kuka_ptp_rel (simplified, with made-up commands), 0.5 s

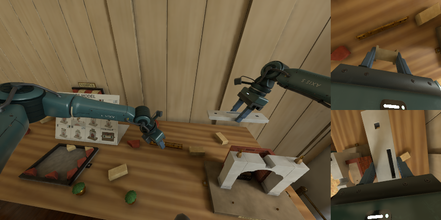R joints 102 42 -95 64 -65 89 -66, 573 -255 248, 0 34 -94, 100 -1 0, 56. L joints 102 34 -116 105 -96 52 36, 493 93 106, 26 -21 -94, -60 -80 1, 51. Torso joints 332. Base. Camera 118 11 533, 85 11 -52, 13 -99 0

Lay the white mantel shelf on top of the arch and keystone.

R: PTP_REL {A1 -0.01, A2 0.06, A3 0.01, A4 0.03, A5 0.01, A6 -0.01, A7 -0.03}
R: GRIP(46.0)
L: PTP_REL {A1 0.02, A2 -0.05, A3 0.00, A4 0.02, A5 -0.02, A6 0.03, A7 0.07}
L: GRIP(41.2)
SET_base({forward -32.2, left -71.2, turn_left 0.21})
